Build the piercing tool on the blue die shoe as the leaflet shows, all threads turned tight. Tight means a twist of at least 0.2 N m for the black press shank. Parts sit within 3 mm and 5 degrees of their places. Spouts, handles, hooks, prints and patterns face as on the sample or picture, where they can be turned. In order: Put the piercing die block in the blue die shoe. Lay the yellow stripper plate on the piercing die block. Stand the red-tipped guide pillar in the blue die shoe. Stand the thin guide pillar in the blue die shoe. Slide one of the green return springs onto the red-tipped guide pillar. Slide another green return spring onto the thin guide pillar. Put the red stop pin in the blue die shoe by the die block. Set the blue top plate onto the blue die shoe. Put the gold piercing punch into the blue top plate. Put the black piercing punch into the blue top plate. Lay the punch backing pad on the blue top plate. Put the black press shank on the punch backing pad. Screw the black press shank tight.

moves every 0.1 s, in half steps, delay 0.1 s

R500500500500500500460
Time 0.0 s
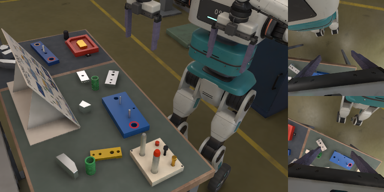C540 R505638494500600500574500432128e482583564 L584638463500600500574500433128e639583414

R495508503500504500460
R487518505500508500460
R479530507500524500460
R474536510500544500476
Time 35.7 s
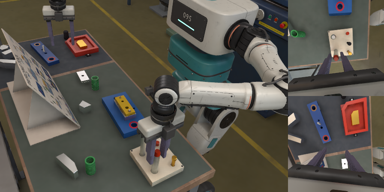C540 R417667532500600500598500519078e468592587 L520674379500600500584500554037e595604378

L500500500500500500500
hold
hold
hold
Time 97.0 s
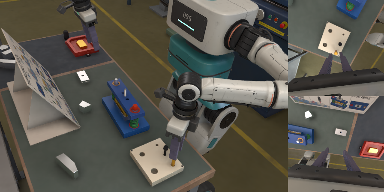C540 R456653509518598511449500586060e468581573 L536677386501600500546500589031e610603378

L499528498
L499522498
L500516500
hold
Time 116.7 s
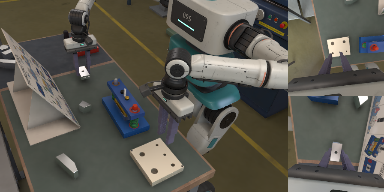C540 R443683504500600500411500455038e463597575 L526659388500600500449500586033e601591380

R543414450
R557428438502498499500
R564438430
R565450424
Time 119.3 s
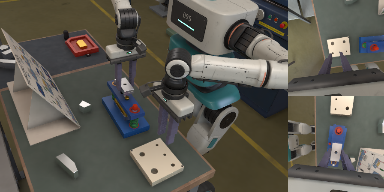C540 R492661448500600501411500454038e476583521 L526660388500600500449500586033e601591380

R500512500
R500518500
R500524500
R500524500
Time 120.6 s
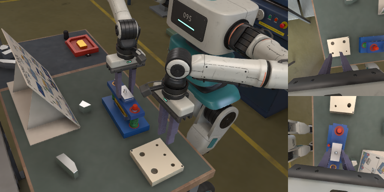C540 R492669448500600500412500453038e475587519 L526659388500600500449500586033e601591380

hold
hold
hold
hold
R500484500
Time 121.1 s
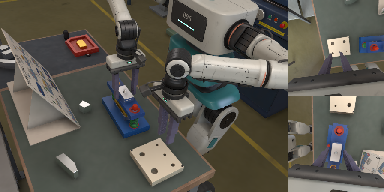C540 R492670448500600500411500453060e475587519 L526659388500600500449500586033e601591380

R498468505
R488458523
R473456545
R457470570500498500500
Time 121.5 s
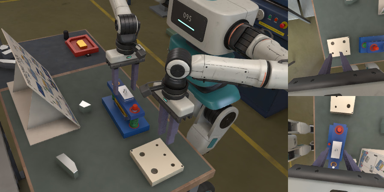C540 R490663452499600500412500453060e473583526 L526660388500600500449500586033e601591380

R448488587500496500500
R444502596502494499500
R444508596502494499500e475502599
R443510594502494499500e483504597
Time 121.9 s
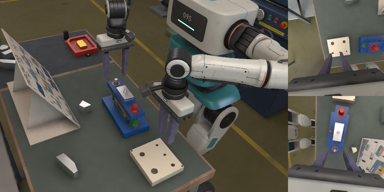C540 R481660468500600500413499451060e468582541 L526659388500600500449500586033e601591380

R443508594500492500500
R444510596501492502500
R444510596503494501489
R445510593502494499500
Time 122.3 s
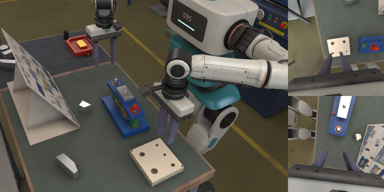C540 R468662489499600499416499446060e465585564 L526659388500600500449500586033e601591380

R445510593502492499500e513520592
R444510596503492501500e519518586
R443508594501494502500e523522581
R443510594501494502500
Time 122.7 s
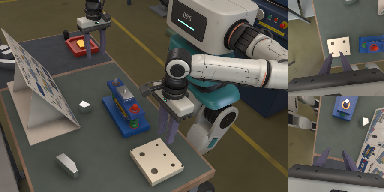C540 R455665512500600500419500441049e469591589 L526659388500600500449500586033e601591380

R444510596502494499500
R443510594502492499500
R443510594503492501500
R443510594501494502500
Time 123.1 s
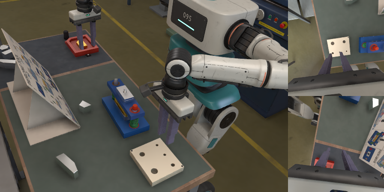C540 R442667533500600499422500437049e475598603 L526659388500600500449500586033e601591380

R445508593501494502500
R445508593501492502500e527514535
R443510594503492501500
R443510594503494501500
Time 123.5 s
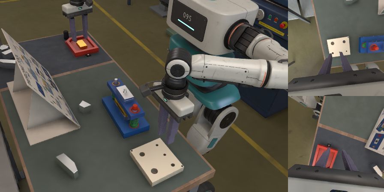C540 R430669554500600499426499433049e481602611 L526659388500600500449500586033e601591380

R444510596500494500500
R444508596501492502500
R443510594501492502500
R442512592501494502500
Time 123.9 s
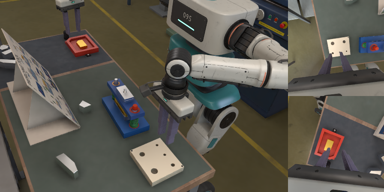C540 R418671575500600499430500429049e483605613 L526659388500600500449500586033e601591380

R444516591503494501500
R450522583e482494480
R457526570501498502500
R468526545501498502500
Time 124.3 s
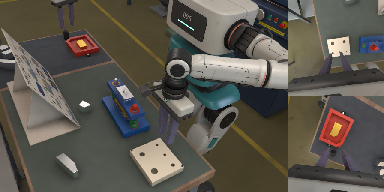C540 R407675594501600500432500427049e479604609 L526660388500600500449500586033e601591380

R483528523
R493518508
hold
hold
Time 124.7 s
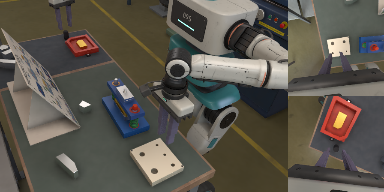C540 R404680599500600500433500426049e478605607 L526659388500600500449500586033e601591380

R499514498
R499530498
R500544500
R500548500
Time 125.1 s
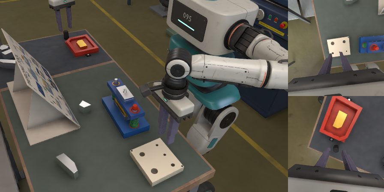C540 R403684599500600500433500426049e477607607 L526659388500600500449500586033e601591380

R500538500
R499524498
R500510500
hold
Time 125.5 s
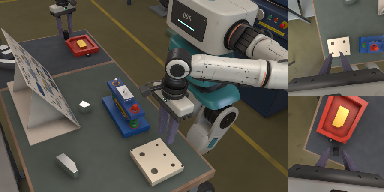C540 R404691599500600500433500426049e477608606 L526659388500600500449500586033e601591380

R500500500
R500500500501500502460
R500500500500500500460
R500500500500500500460
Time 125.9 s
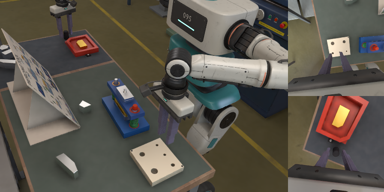C540 R403691599500600500432500426049e477609607 L526659388500600500449500586033e601591380

hold
hold
hold
hold
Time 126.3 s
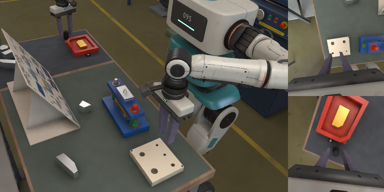C540 R403691599500600500432500426049e477609607 L526659388500600500449500586033e601591380

R500500500500500500471
hold
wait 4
R500484500
R501466497
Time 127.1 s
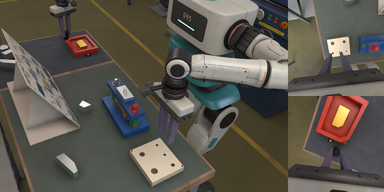C540 R403691599500600500432500426026e477609607 L526659388500600500449500586033e601591380

R506444490501498502500
R513426479500494500500
R526422456500486500500
R536428438500478500500
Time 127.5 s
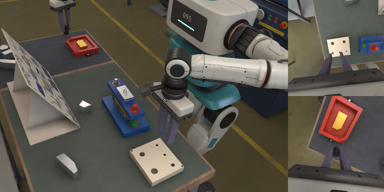C540 R405680597499600501434500425026e479606609 L526659388500600500449500586033e601591380

R546444423500470500500e515484514
R551462416499466498500e509488508
R555476410499466498500
R555484407499466498500
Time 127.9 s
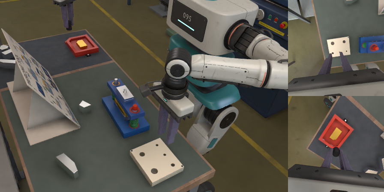C540 R415667579498600501454500411026e483604613 L526659388500600500449500586033e601591380

R555486407499466498500
R555486407499468498500
R555486407499468498500
R555486407499468498500
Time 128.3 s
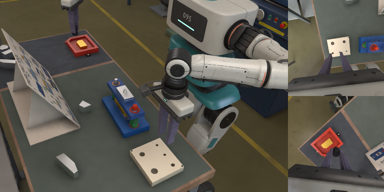C540 R427664558498600501477500403026e481602610 L526659388500600500449500586033e601591380

R555486407499468498500e479476471
R555486407499468498500e479468466
R555486407497468499500
R554486408499468498500
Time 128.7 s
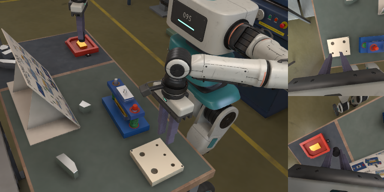C540 R439661538499600500502500400026e476596602 L526659388500600500449500586033e601591380

R554486408499468498500
R555484407500468500500
R556484409498468501500e476470433
R556484409497466499500e480470431
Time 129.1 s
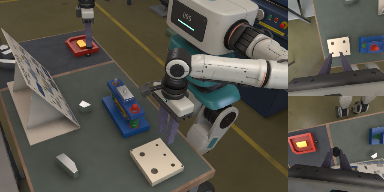C540 R450659520499600500523501403026e471592592 L526659388500600500449500586033e601591380

R554486408499468498500e481472421
R554486408499468498500e484476415
R554484408498468501500e489478415
R555484410498468501500e494482412
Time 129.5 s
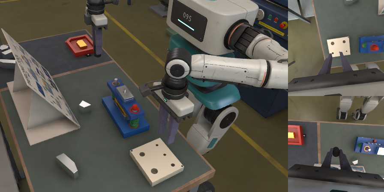C540 R462656500500600500546500411026e466586575 L526660388500600500449500586033e601591380

R555486410499468498500e499484409
R554486408499468498500e505486408
R554484408498468501500e510488407
R556486409498468501500e516492406
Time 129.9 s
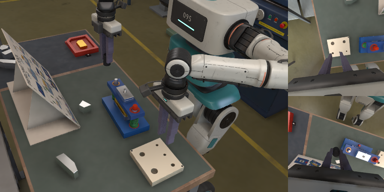C540 R474653480500600500567500425026e466582555 L526660388500600500449500586033e601591380

R555488410498472501500e523496407
R553492411500476500500e529500408
R549498415497482499500e531502416
R544508427497488499500
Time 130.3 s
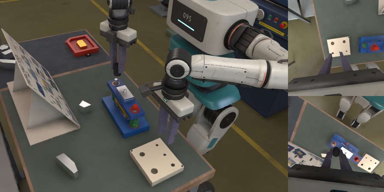C540 R486651460499600500581501441026e471581533 L526660388500600500449500586033e601591380

R528518452
R514520476
R504514491
hold
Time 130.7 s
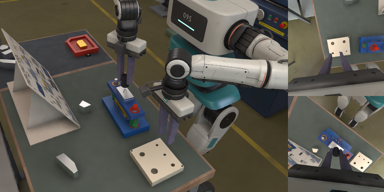C540 R492654448500600499584500446026e475583522 L526659388500600500449500586033e601591380

hold
hold
R498502501
R498508501
R499510503503500501500
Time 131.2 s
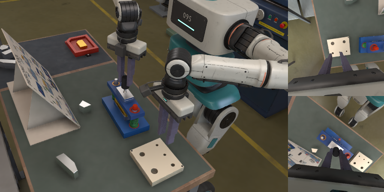C540 R492655448500600499584500446026e475584522 L526659388500600500449500586033e601591380

R501510502
R500510500
R500510500
R500510500
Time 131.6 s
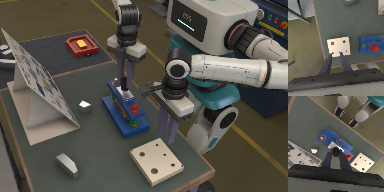C540 R492657448499600500584501446026e475585521 L526659388500600500449500586033e601591380

R500508500
hold
R500502500
hold
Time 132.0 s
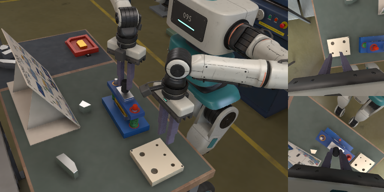C540 R492659448500600500584500446026e475586521 L526659388500600500449500586033e601591380

hold
R500500500500528500500
R500498500500560500500
R500498500500586500500e510480497
R500498500500602500500
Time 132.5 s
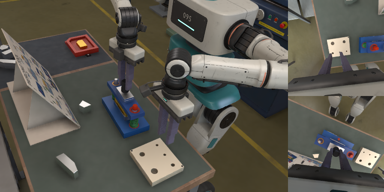C540 R492659448500600500564500423026e475585521 L526660388500600500449500586033e601591380

R500498500500610500500
R501498502500614500500e514476497
R501500502500614500500
R500500500502612499500
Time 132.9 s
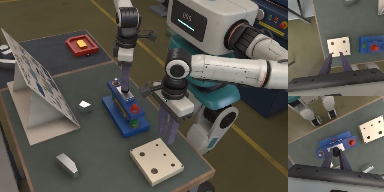C540 R492659448499600500486500401026e477580521 L526660388500600500449500586033e601591380

R500500500502612499500e519474496
R501500502500612500500
R501500502500614500500
R501500502500614500500
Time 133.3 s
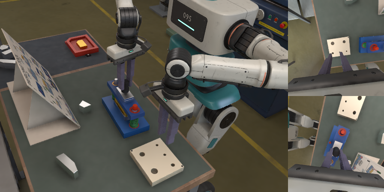C540 R492659448500600501411500454026e482573520 L526659388500600500449500586033e601591380

R500500500500612500500e523472496
R500500500499612498500
R500500500500612500500
R500500500500612500500e529472495
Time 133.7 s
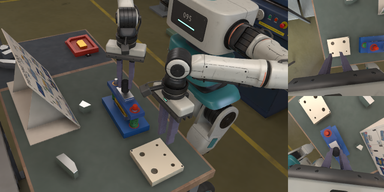C540 R492659448500600501403500526026e486569519 L526659388500600500449500586033e601591380

R500500500500614500500
R500500500500614500500
R500500500500612500500e521484497
R500500500500612500500e505494502
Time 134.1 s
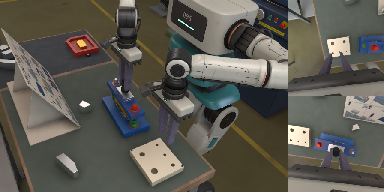C540 R492659448500600500456500590026e492563518 L526659388500600500449500586033e601591380

R500500500500612500500e497500502
R500502500498612501500e501498502
R500502500498614501500e503498501
R500502500500610500500e500500500
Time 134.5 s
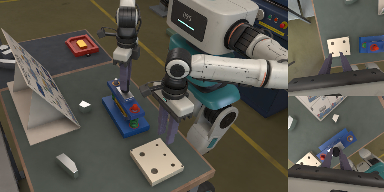C540 R492659448500600500548500588026e493562518 L526660388500600500449500586033e601591380

R500502500500594500500
R500502500500572500500
R500502500500542500500
hold
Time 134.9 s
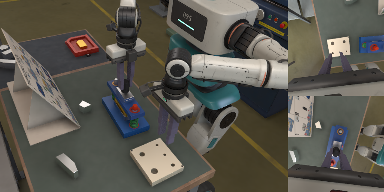C540 R492659448500600500586500551026e495561517 L526659388500600500449500586033e601591380

hold
R500502500500498500512
hold
hold
hold
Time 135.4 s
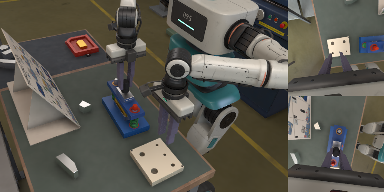C540 R492659448500600500587500549033e496561517 L526659388500600500449500586033e601591380

R500500500500496500500
R500498500501472502500
R500496500501444502500
R500498500500416500500
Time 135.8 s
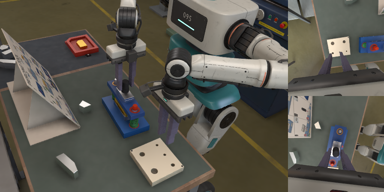C540 R492659448500600500579500561038e494562517 L526659388500600500449500586033e601591380

R498500501500398500500
R498500501500392500500
R499500498500390500500
R501500497500388500500
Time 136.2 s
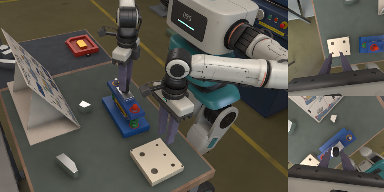C540 R492659448500600500515500599038e487567519 L526659388500600500449500586033e601591380

R500500500500388500500
R501500502500390500500
R500500500500390500500
R500502500500388500500
